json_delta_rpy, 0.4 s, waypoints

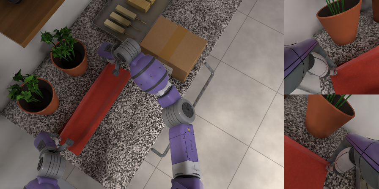R 623 -508 24, 0 -3 -100, 100 0 0, 0, tips 15 38 124, 16 52 126, 6 45 63, -10 43 56. L 609 -131 25, 0 -24 -97, -100 0 0, 0, tips 15 -40 125, 22 -51 126, 6 -45 63, -10 -43 56. Camera 264 -212 1023, 15 -24 -96, -84 -54 0

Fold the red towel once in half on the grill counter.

{"right": {"position": {"x": 4.1, "y": 0.2, "z": 0.2}, "rotation": {"roll": -0.1, "pitch": -0.7, "yaw": 0.5}, "thumb": {"thumb_x": 1.0, "thumb_y": 1.0, "thumb_z": -1.0}, "index": {"index_x": 0.0, "index_y": 2.0, "index_z": -1.0}, "middle": {"middle_x": 0.0, "middle_y": -1.0, "middle_z": 7.0}, "ring": {"ring_x": 0.0, "ring_y": -1.0, "ring_z": 5.0}}, "left": {"position": {"x": 6.7, "y": 0.0, "z": -0.8}, "rotation": {"roll": -0.1, "pitch": -0.7, "yaw": 0.5}, "thumb": {"thumb_x": 0.0, "thumb_y": -2.0, "thumb_z": -2.0}, "index": {"index_x": -4.0, "index_y": 1.0, "index_z": -2.0}, "middle": {"middle_x": 0.0, "middle_y": 1.0, "middle_z": 6.0}, "ring": {"ring_x": 0.0, "ring_y": 3.0, "ring_z": 6.0}}}
